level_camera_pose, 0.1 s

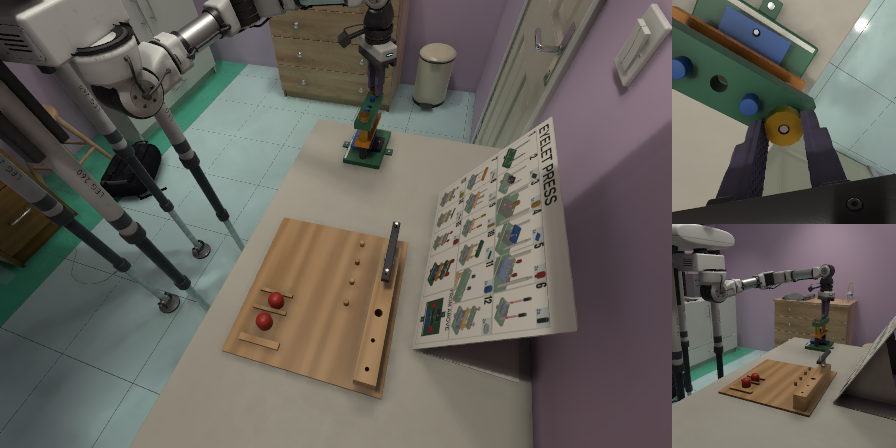R 86 468 801, 1 100 0, -43 0 90, 27. Base. Camera 639, -4 81 59, 100 5 0
R521617450501600500457500590027 B500500500

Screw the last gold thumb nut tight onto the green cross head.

R521617450501600501502499600016
